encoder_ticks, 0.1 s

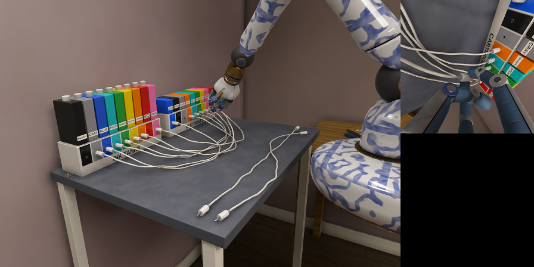R joints -17 31 -26 112 -28 4 51, 625 -101 98, 56 -27 -78, 71 -33 62, 19, tips 0 29 108, 12 2 148, -12 2 148. Torso joints 536. Base. Camera 36 803 352, 57 -76 -31, -81 -59 -4
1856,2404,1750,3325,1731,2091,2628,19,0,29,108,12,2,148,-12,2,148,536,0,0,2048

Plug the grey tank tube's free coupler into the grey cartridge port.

2060,2409,1977,3265,1688,2113,2510,5,0,29,108,0,1,144,0,1,143,536,0,0,2048
